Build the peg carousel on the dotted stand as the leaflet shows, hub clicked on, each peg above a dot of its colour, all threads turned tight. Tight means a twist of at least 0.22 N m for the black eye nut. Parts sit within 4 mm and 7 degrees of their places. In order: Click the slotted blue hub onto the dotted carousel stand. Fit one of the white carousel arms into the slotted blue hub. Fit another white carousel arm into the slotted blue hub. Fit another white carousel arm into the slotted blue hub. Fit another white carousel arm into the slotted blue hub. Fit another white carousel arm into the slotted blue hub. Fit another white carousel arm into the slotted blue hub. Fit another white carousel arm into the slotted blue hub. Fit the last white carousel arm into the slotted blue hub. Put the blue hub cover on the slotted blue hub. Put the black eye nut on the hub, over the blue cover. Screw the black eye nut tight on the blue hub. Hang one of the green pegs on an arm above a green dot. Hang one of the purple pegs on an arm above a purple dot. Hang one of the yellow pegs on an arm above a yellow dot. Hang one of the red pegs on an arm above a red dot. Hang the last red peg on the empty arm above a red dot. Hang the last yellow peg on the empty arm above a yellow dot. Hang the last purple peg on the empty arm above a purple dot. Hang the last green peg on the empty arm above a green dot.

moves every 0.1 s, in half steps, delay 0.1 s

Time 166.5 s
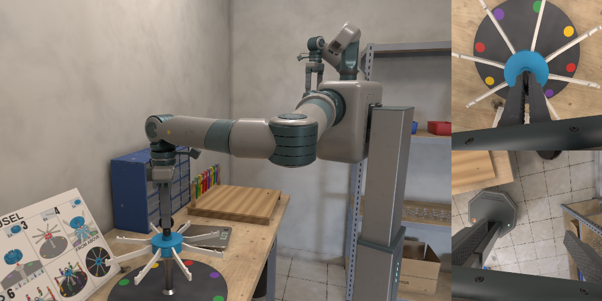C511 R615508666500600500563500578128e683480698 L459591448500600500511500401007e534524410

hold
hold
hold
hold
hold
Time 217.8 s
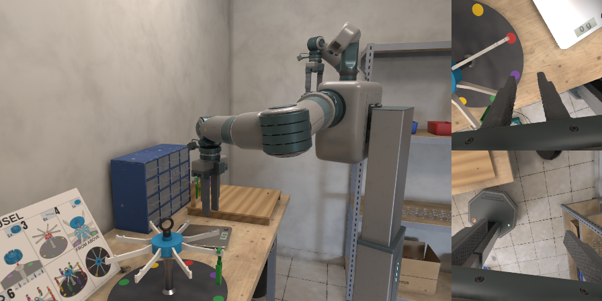C511 R615508666500600500563500578128e683480698 L487595483500600499555501583036e528519412

L491494642502530500500
L495492644502530500500
L502492644500530500500
L504492644500530500500
L503492642500530500500e392484635
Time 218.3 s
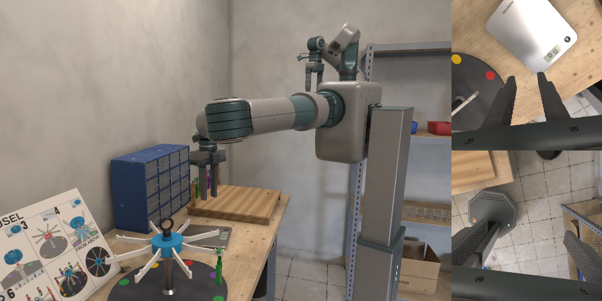C511 R615508666500600500563500578128e683480698 L484593516500600500573500568036e499516433

L503492642502530500500e403482639
L503492642502530500500e413480641
L506494644502530502500
L506494644502530502500
L504492644502530502500
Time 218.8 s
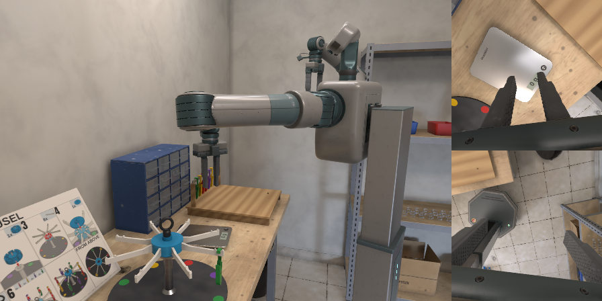C511 R615508666500600500563500578128e683480698 L484593545500600499586500550036e478512462

L503492642502530500500
L503492642502530500500e466490647
L503492642502530500500
L503492642502530502500
L503492642502530502500
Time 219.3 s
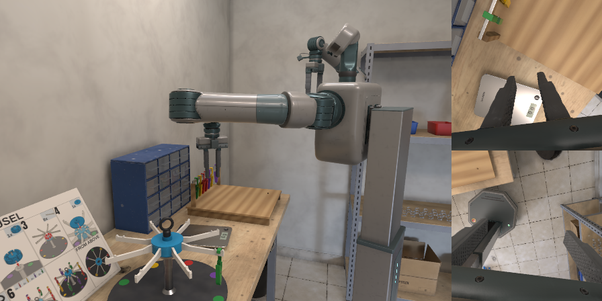C511 R615508666500600500563500578128e683481698 L484592573500600499595500532036e469511493

L503494640500530502500
L503494640500530500500
L503494640502530500500e513498642
L503492642502530502500
L503492642502530502500
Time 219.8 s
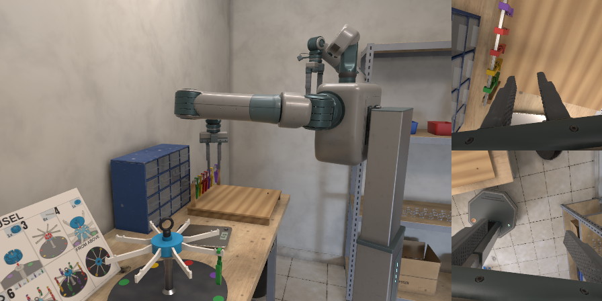C511 R615508666500600500563500578128e683481698 L484590606500600499600500509036e468510523

L503496640502530502500
L501494640502530502500
L501492640502530502500
L501492638502530502500
L501498628502528502500e570508627
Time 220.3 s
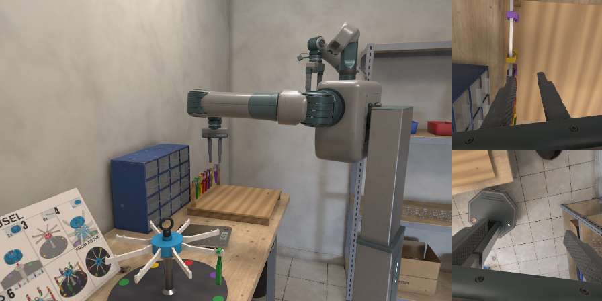C511 R615508666500600500563500578128e683480698 L485589636501600499599499487036e476511552

L500504614502524502500
L498516586502518502500
L499526555502512502500
L497524527
hold
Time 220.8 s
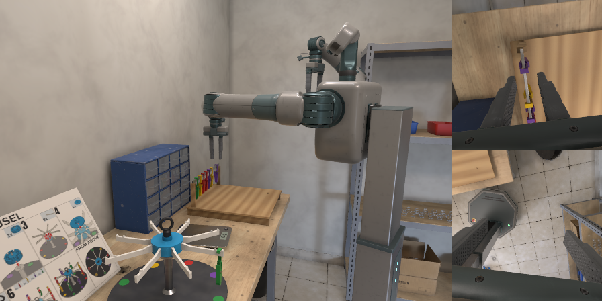C511 R616508667500600500563500578128e683480698 L485591659501600499596499471036e489514574

L498504498502502502500
L499500496
hold
hold
hold
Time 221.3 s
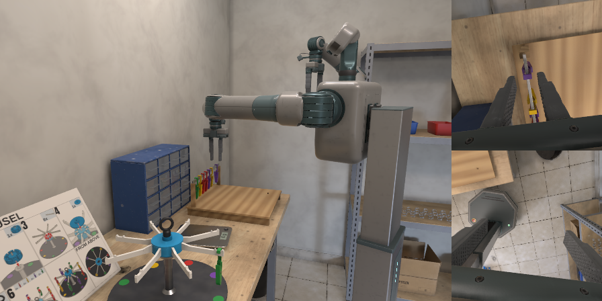C511 R615508666500600500563500578128e683480698 L485593660500600500595500469036e490516575

hold
L499498494
L498498492
hold
hold
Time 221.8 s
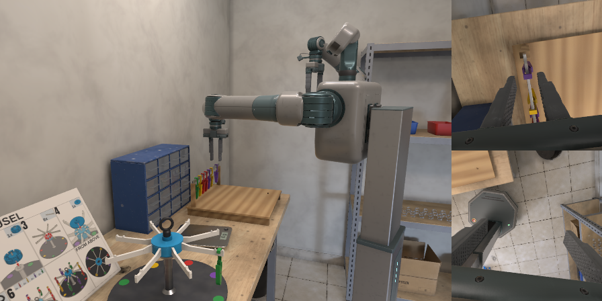C511 R615508666500600500563500578128e683480698 L485593660500600500595500469036e490516575

hold
L501520496
L503540495
L503546495
L501532496
L501518496
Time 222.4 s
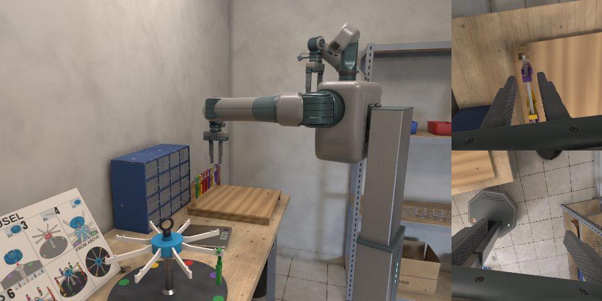C511 R616508666500600500563500578128e683480698 L485598660500600500595500469036e490519575

L501506496
hold
hold
hold
L501498496500500500464
hold
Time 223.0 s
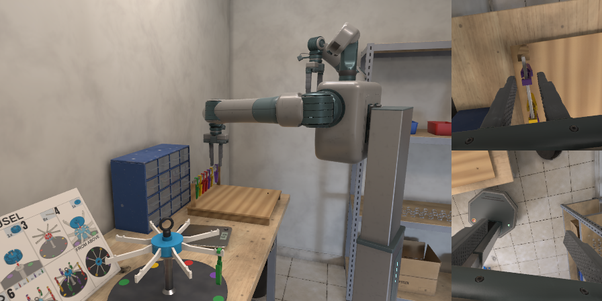C511 R616508666500600500563500578128e683480698 L485601660500600500595500469036e490520575

hold
hold
L500496498
L500486498
L501478496
L511478492
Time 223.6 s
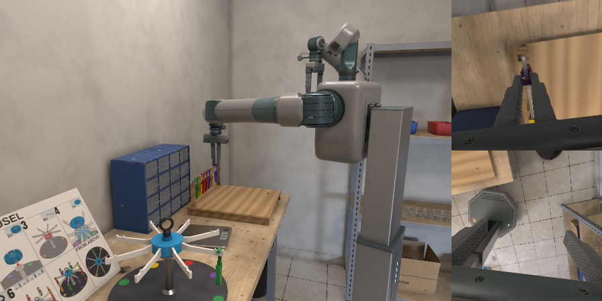C511 R615508666500600500563500578128e683480698 L485601660500600500595500469015e490520575

L520484488
L518492490
hold
hold
hold
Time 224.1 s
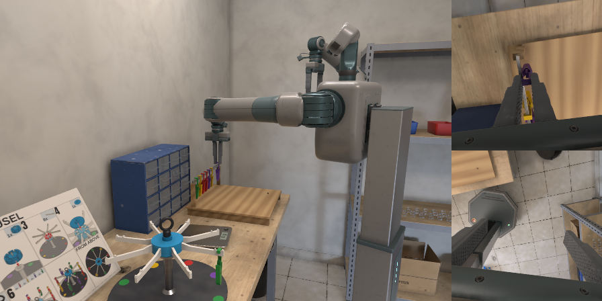C511 R616508666500600500563500578128e683480698 L487598659500600500595500469015e489519574

hold
L520490490
L538476484e495482493
L536440485e495460493
L522406488e497446493
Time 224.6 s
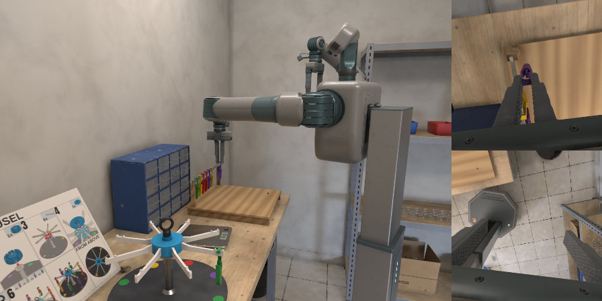C511 R615508666500600500563500578128e683480698 L490597658500600500595500469015e489518573

L506386487e499434494
L498388480
L489414455500504500500
L481438424500506500500
L468466380500510500500
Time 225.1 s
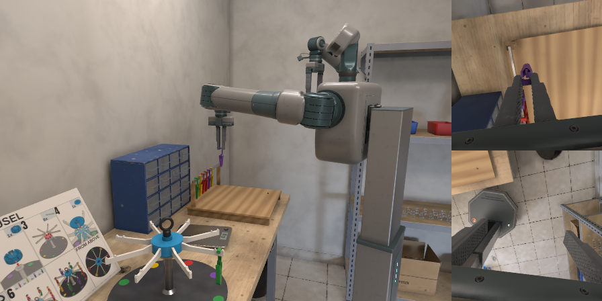C511 R616508667500600500563500578128e683480698 L492576653499600500595501468015e486505569

L459480343500514498500e430486361
L455490319500516498500
L453496311498516498500
L455500311498516498500
L455500311498516498500e466504325
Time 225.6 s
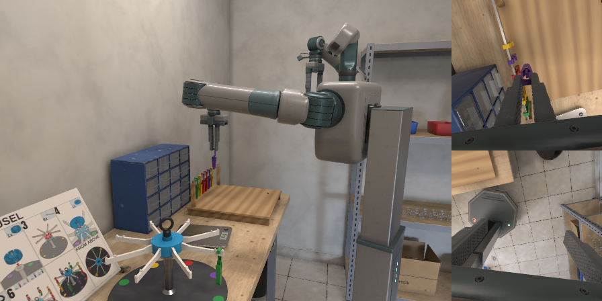C511 R615508666500600500563500578128e683480698 L483572621499600501591501459015e473502539

L453500311498518498500e479502319
L453500311498518498500
L453502310498516498500
L453502310498516500500
L453502310498516500500
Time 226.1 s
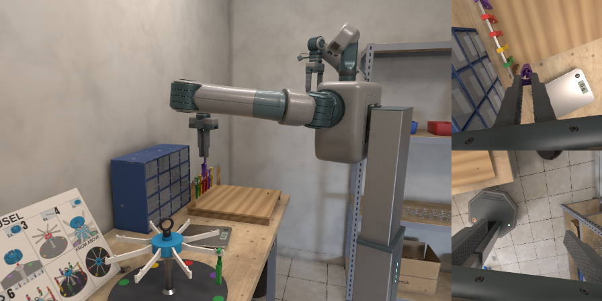C511 R615508666500600499563500578128e683480698 L474572587500600501586501449015e468503501

L453500311498518500500e544514326
L453500311498516498500
L453500313498516500500
L454500315498516500500
L454500315498516500500
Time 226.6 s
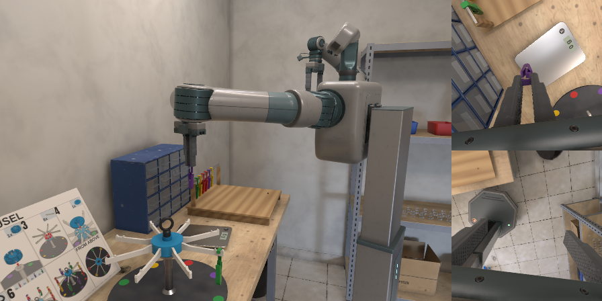C511 R615508666500600500563500578128e683480698 L464573548500600501580500440015e478507463

L455500313498516500500
L455500313498516500500
L455498313498516500500
L454498315498516500500
L454500315498518500500
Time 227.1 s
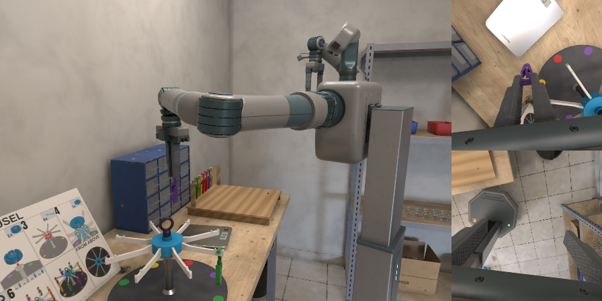C511 R615508666500600500563500578128e683480698 L453573505500600501571500430015e496513435

L454500315498518502500
Re496500501 L454498315498516502500e567520446
L456498315498516502500e557522458
L454498315498516500500
L454500317498516500500
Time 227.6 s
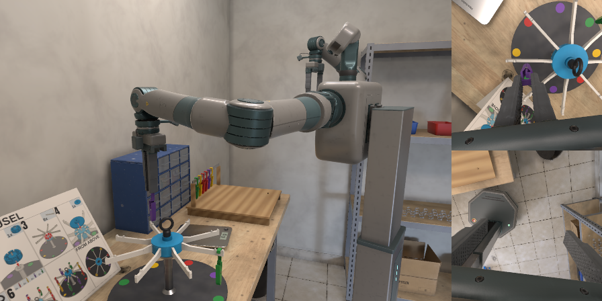C511 R615508666500600500563500578128e683480698 L443573467500600501562501422015e512517421

L454500315498516502500
L455500319496516503500
L461504341496514503500
L467510370496512503500
L477530413
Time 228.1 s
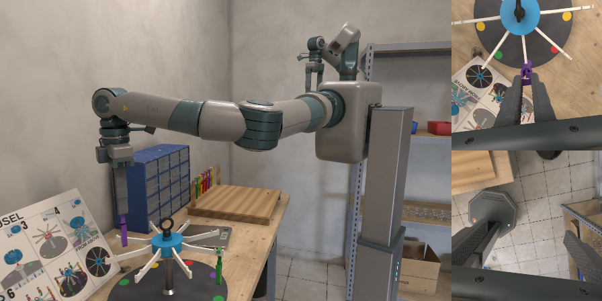C511 R615508666500600500563500578128e683480698 L433574430501600501553501415015e517517418

L484552450496506503500
L487582484e491508508
L489600506e487510509
L491602516
L493590516
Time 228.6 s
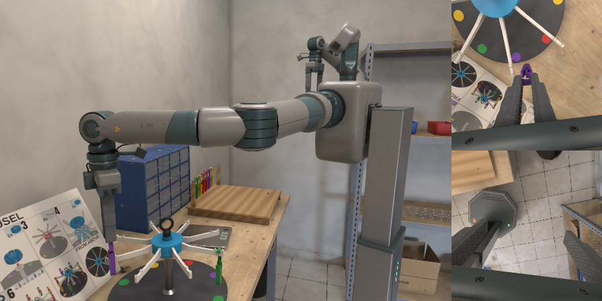C511 R615508666500600500563500578128e683480698 L430586422500600500550500413015e515518420

L494568513
L498548509
L501526506
hold
hold
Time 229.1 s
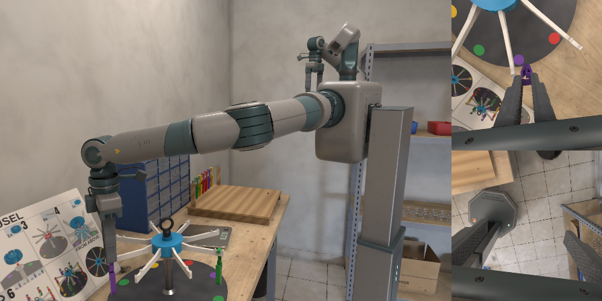C511 R615508666500600500563500578128e683480698 L428601425500600500550500413015e512518421

hold
hold
hold
L503496504
L505496505
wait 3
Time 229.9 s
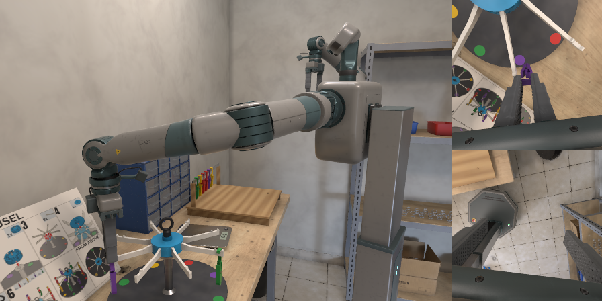C511 R615508666500600500563500578128e683480698 L429602425500600500550500413015e513518421

hold
L501498504
L498498509
L496496511
L496496513
L494496513
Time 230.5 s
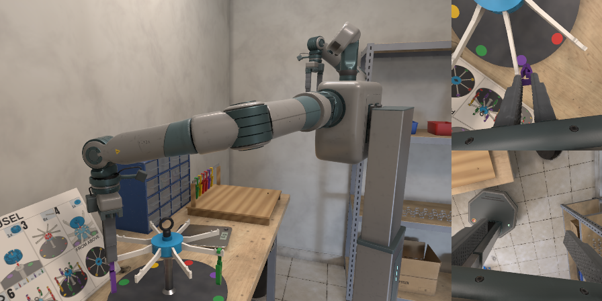C511 R615508666500600500563500578128e683480698 L428602427500600500550500413015e512518422

L494498513
L494498511
L496498511
L498500509
L501504506
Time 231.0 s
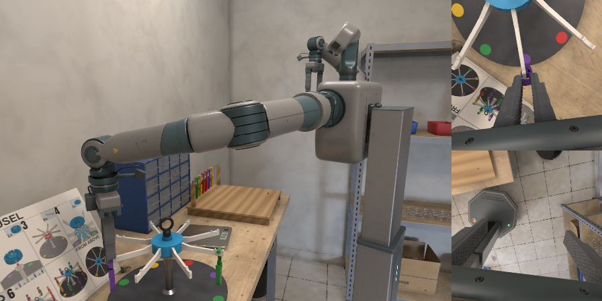C511 R615508666500600500563500578128e683480698 L426602429500600500550500413015e510518423

L503506504
L502506502
L502506502
L502508500
hold
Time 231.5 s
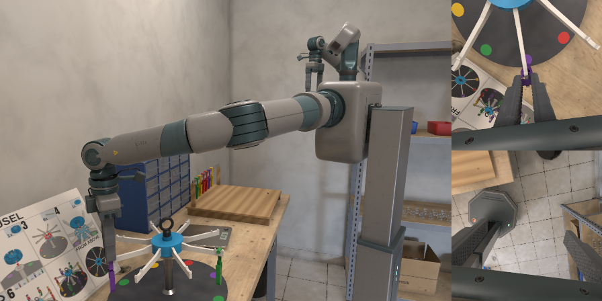C511 R615508666500600500563500578128e683480698 L426604430500600500550500413015e509518424

hold
hold
hold
L504498501500500500521
hold
hold
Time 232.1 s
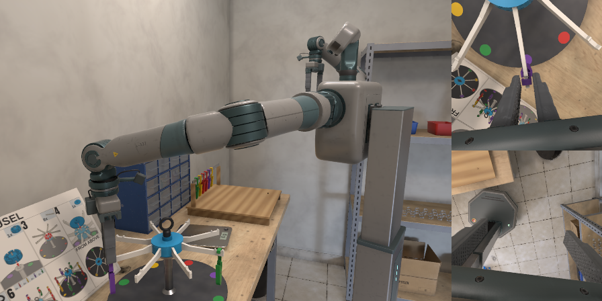C511 R615508666500600500563500578128e683480698 L426604430500600500550500413035e509518424

hold
L504488501
L505472505
L507456515
L511452537500498500500
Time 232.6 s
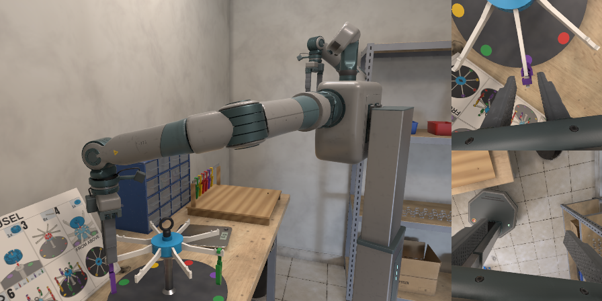C511 R615508666500600500563500578128e683480698 L426603430500600500550500413036e510518423

L518458562500494500500
L527470595500490500500
L533480618502488500500
L536488632502486500500
L537490637502486500500
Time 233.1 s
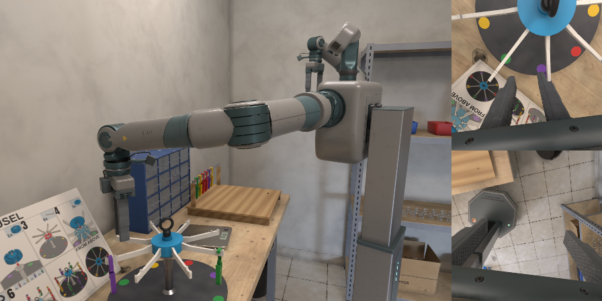C511 R615508666500600500563500578128e683480698 L429596444499600500554500416036e512517422

L539492637502486498500
L539492637502486498500
L539492637502486498500
L537494639500486500500
L539492637500486500500
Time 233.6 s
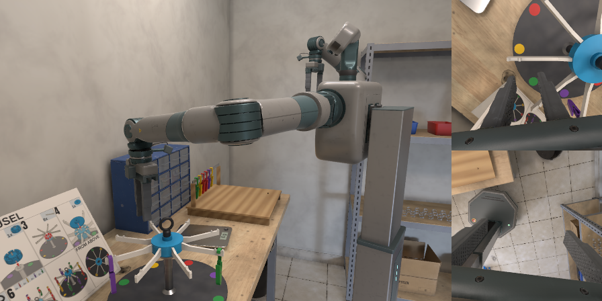C511 R615508666500600500563500578128e683480698 L437595475500600500563500422036e507516425

L537492637502486500500
L539492637502488500500
Re500500500 L539494637502488500500e440488560
L539492637502488500500
L537490637502486500500
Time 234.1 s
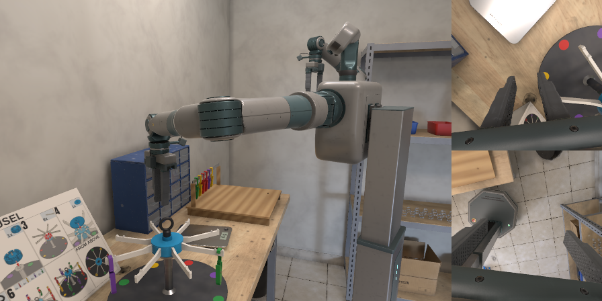C511 R615508666500600500563500578128e683480698 L445594504500600500570500429036e497515435

L537490637502486500500
L537492637500486498500
L539492637500486498500
L539492637500486500500e439486604
L539494635502486500500e444484609
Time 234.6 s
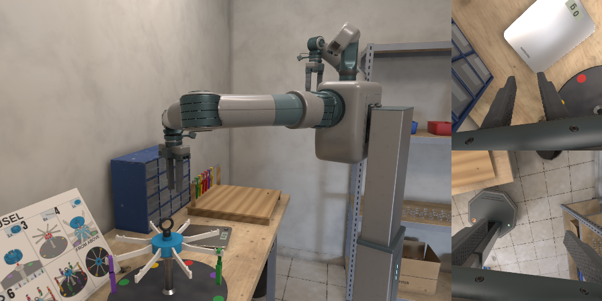C511 R615508666500600500563500578128e683480698 L451592530500600499576500436036e483512452

L537492636502486500500e447482616
L537492636502486500500
L537492636502486500500
L537492636502486500500
L537494636500488500500
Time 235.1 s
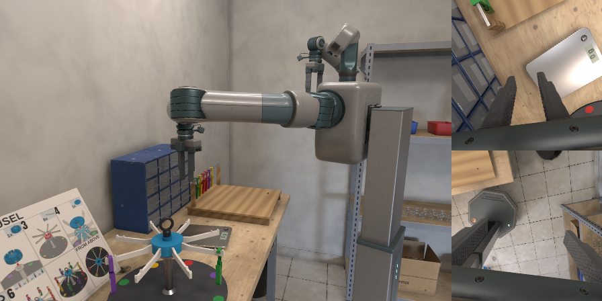C511 R615508666500600500563500578128e683480698 L459591561500600500583500445036e473509476

L537492636500488500500e475490633
L539492635500486502500
L537492637502486502500
L539494635502486502500
L537492636502486500500
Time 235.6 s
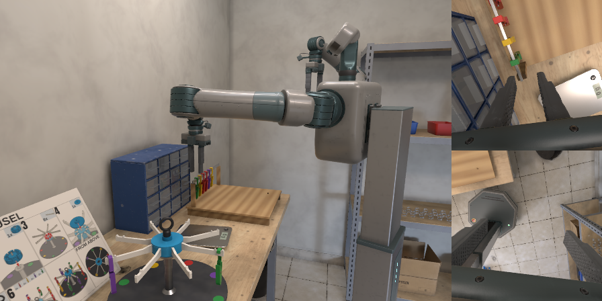C511 R615508666500600500563500578128e683480698 L466590590500600499588500453036e468508503

L537492636502486500500e511500640
L537494636502486500500e519496639
L537492636502488502500
L536492634502488502500
L535494628502488502500
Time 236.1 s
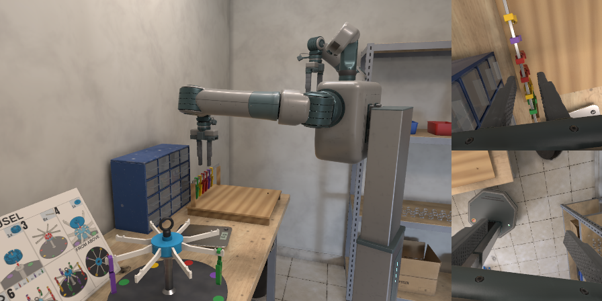C511 R615508666500600500563500578128e683480698 L473589619500600499592500462036e470507532

L533500616502488500500
L527510597502490500500
L519522566500492502500
L512528538e524514548
L505520515502498502500e511512524
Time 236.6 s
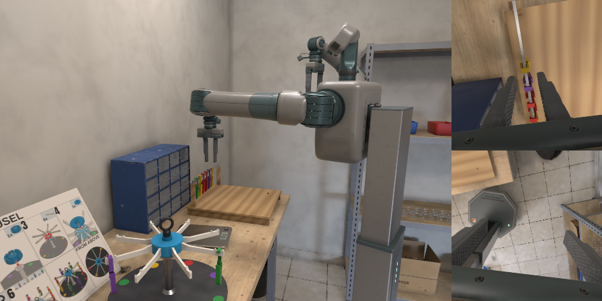C511 R616508667500600500563500578128e683480698 L479590639501600499595499469036e478510555

L501508504e504508511
Re500492502 Le503504506
hold
hold
hold
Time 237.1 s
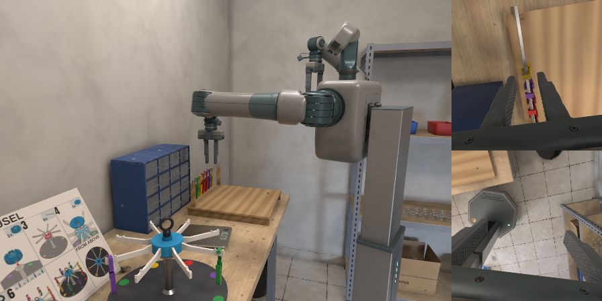C511 R616508666500600500563500578128e683479698 L479593642500600500595500469036e479511557

hold
L499498494
L498498492
hold
L499498494
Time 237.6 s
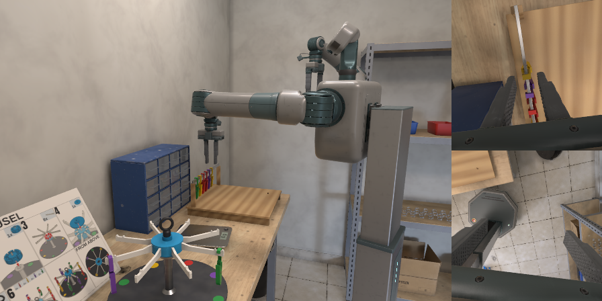C511 R615508666500600500563500578128e683480698 L479593641500600500595500469036e479511557

hold
hold
L499522496
L499542496
L499548496
L499534496
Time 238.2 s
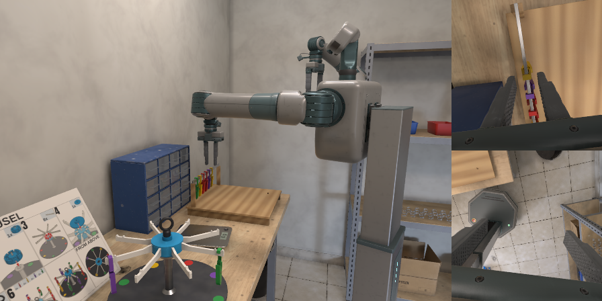C511 R616508666500600500563500578128e683480698 L479595641500600500595500469036e479513557

L502518498
hold
hold
L501498496
hold
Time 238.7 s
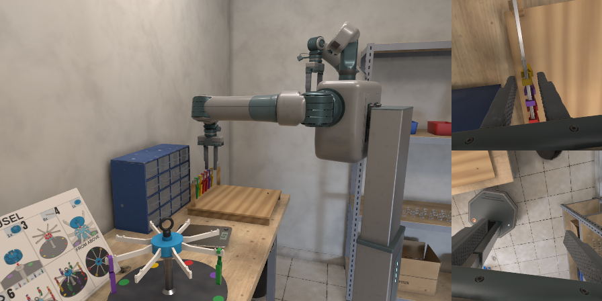C511 R615508666500600500563500578128e683480698 L479601641500600500595500469036e479516557

hold
L499498496500500500464
hold
hold
L502498498
L502492498
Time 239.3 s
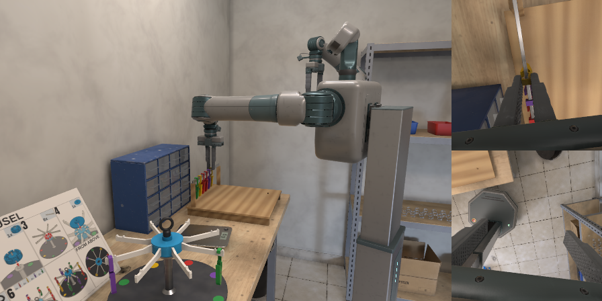C511 R615508666500600500563500578128e683480698 L479601641500600500595500469015e479516557

L502482498
L507476495
L517480491
L520490490
hold
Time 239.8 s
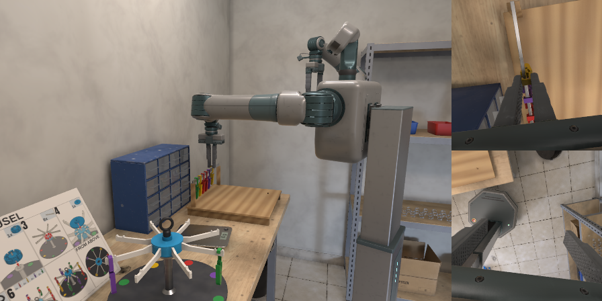C511 R615508666500600500563500578128e683480698 L480598641500600500595500469015e478515556

hold
L501498496
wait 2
Re496500499 L520490490e500488502
L536476485
L536442485
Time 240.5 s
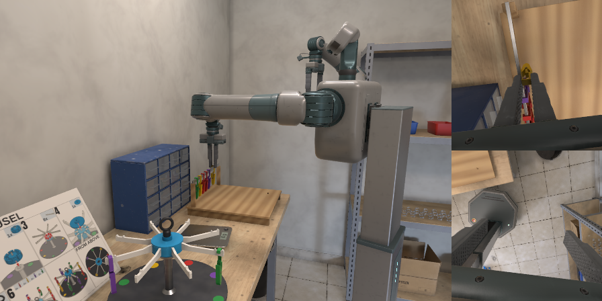C511 R615508666500600500563500578128e683480698 L482598640500600500595500469015e478514556

L522410490
L508390490
L503390483500498498500e500442488
L501414461500496498500e492450471
L500442435500492500500
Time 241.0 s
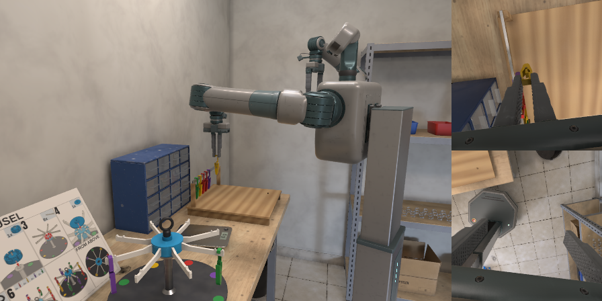C511 R616508666500600500563500578128e684480698 L487581638500600500595500470015e477504553

L497470391498488500500
L496484352500484500500
L494494324500482498500e462492344
L496498313500480498500e469494331
L498498311498480498500e481496328
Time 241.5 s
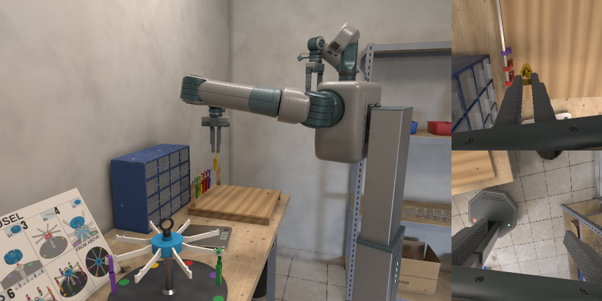C511 R615508666500600499563500578128e683480698 L486574616499600501598501478015e471498531

L500500311498480498500e493504326
L498500313498480498500e504510322
L498500313498480498500e517514315
L498500311498480498500e531518315
L498498311498480498500
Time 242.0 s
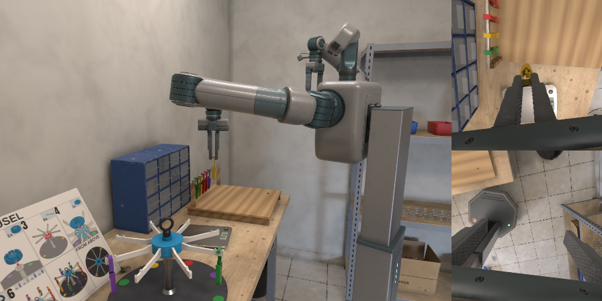C511 R615508666500600499563500578128e684480698 L485574578499600501600501492015e470499493

L498500311498480498500
L498500311498480498500
L498500313498480498500
L498498313498478498500
L500500313498478498500
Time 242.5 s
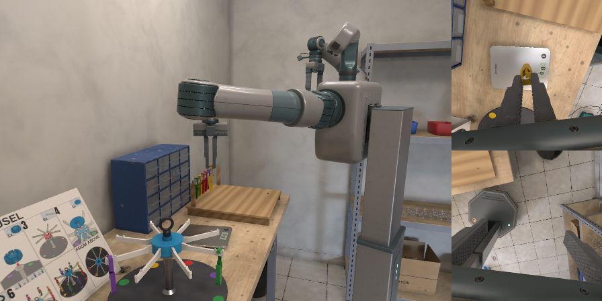C511 R615508666500600500563500578128e684480698 L484573539500600501600500507015e483506453

L500500313498480500500
L502500312498480500500
L504498312498480500500e656568382
L504498312498478500500e660572400
Re493504503 L506500313498480498500e659548416
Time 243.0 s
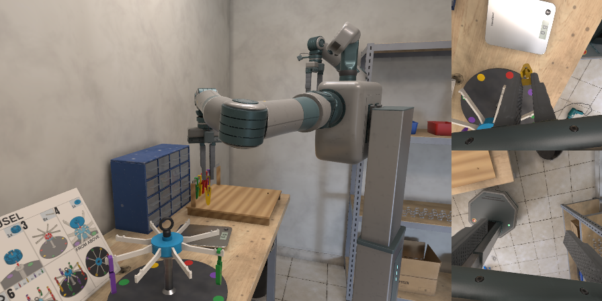C511 R615508666500600500563500578128e683480698 L484573501500600501598500521015e513518421

L509502315498480498500e659506426
L508500313496480499500e658460434
L506496311496480501500e651446448
L506494309496480503500e636458463
L506494309496480503500e619480475
